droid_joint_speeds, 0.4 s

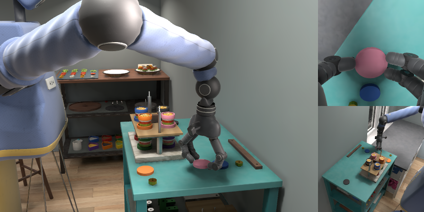R joints 119 50 -124 114 -71 14 21, 687 -326 53, -3 4 -100, -64 77 5, 49, tips 0 -37 162, 15 33 161, -15 35 161. Torso joints 615. Base. Camera 454 -1282 530, 9 96 -27, 100 -9 0

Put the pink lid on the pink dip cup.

[0.23, -0.09, 0.15, 0.11, -0.12, 0.27, 0.24, 0.78, 0.000, 0.000, 0.000, 0.000, 0.000, 0.000, 0.000, 0.000, 0.000, 0.000, 0.000, 0.000, 0.000]
